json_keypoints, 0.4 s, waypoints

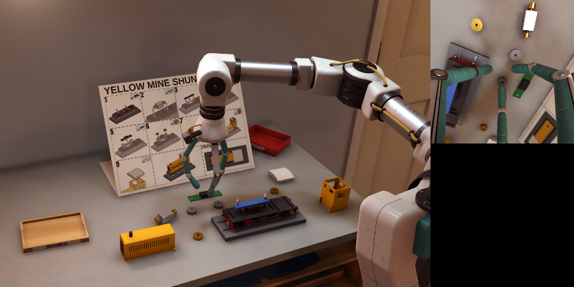R 580 95 88, 1 0 -100, 96 -27 1, 37, tips 0 -25 199, 22 12 199, -22 12 199. Camera -419 768 878, 72 -50 -48, -54 -84 5
{"arm": {"points": [579.3, 94.6, 208.0, 552.7, 102.5, 87.8, 608.1, 87.2, 88.2], "thumb": [0.0, -25.4, 199.3], "index": [21.8, 12.0, 199.2], "middle": [-21.8, 12.4, 199.1]}}

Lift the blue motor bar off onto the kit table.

{"arm": {"points": [483.0, -16.8, 229.3, 460.7, 1.2, 109.3, 505.8, -35.1, 109.4], "thumb": [0.0, -25.5, 199.3], "index": [22.1, 12.2, 199.1], "middle": [-22.0, 12.3, 199.1]}}
